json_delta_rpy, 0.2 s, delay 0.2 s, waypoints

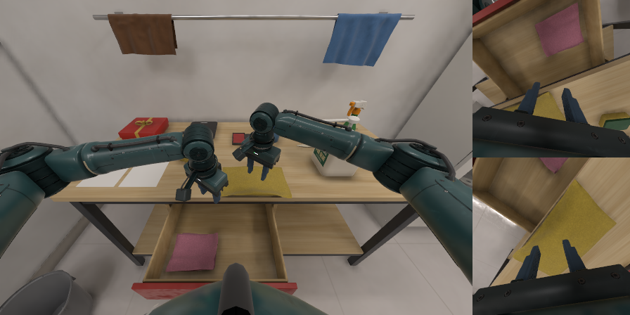R 507 -71 844, 9 0 -100, 61 79 6, 42. L 424 78 834, 15 0 -99, 58 81 9, 42. Base. Head 0 38. Camera 116 0 1217, 79 0 -62, 0 -100 0

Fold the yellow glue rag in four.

{"right": {"position": {"x": 53.6, "y": -4.7, "z": -8.0}, "rotation": {"roll": -1.2, "pitch": 1.0, "yaw": 16.0}}, "left": {"position": {"x": 25.5, "y": -60.8, "z": -7.6}, "rotation": {"roll": -2.1, "pitch": -0.4, "yaw": 14.3}}, "base": {"forward": 0.0, "left": 0.2, "turn_left": 0.0}}
